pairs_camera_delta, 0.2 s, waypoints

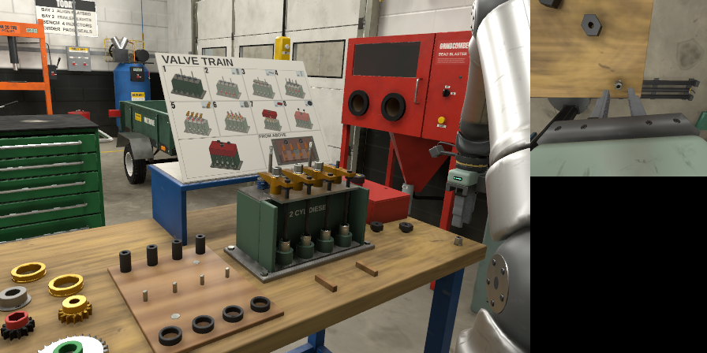R 452 99 904, -3 97 26, 77 -14 62, 32. Base. Camera 366, 4 -97 -26

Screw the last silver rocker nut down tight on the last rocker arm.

position x=+0 y=+4 z=+1 rotation rx=+0.0 ry=+0.3 rz=+0.1 | base forward=+0 left=+0 turn_left=+0.0
